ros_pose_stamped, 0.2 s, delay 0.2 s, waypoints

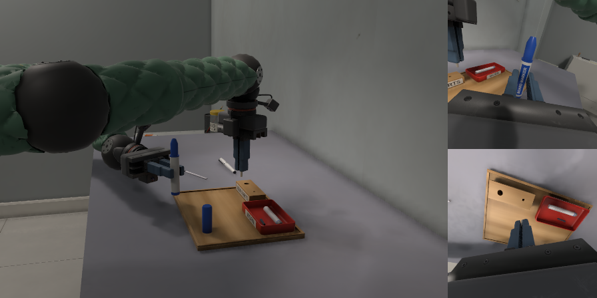R 964 -11 103, 1 0 -100, 49 -87 0, 4. L 801 -43 111, 49 -87 0, -87 -49 0, 18. Camera 646 -961 411, 27 93 -26, 96 -28 1
right_pose: {position: {x: 0.9636, y: -0.0109, z: 0.1027}, orientation: {x: 0.968, y: 0.251, z: 0.005, w: 0.001}}
right_gripper: {position: 0.0037}
left_pose: {position: {x: 0.8011, y: -0.0427, z: 0.1113}, orientation: {x: 0.610, y: -0.358, z: 0.609, w: 0.359}}
left_gripper: {position: 0.0181}

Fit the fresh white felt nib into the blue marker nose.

right_pose: {position: {x: 0.9280, y: -0.0156, z: 0.1368}, orientation: {x: 0.968, y: 0.251, z: 0.000, w: 0.001}}
right_gripper: {position: 0.0005}
left_pose: {position: {x: 0.8013, y: -0.0414, z: 0.1111}, orientation: {x: 0.610, y: -0.360, z: 0.609, w: 0.359}}
left_gripper: {position: 0.0000}
